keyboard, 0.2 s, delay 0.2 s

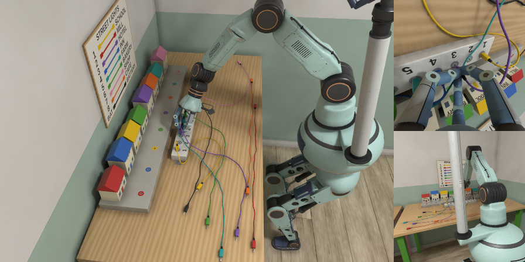R -82 964 1024, -36 83 -42, -57 -55 -61, 2, tips 0 -4 143, 10 3 146, -12 3 146. Base. Camera 1790, -1 69 72, 100 2 0

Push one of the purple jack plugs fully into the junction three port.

> f2 x2
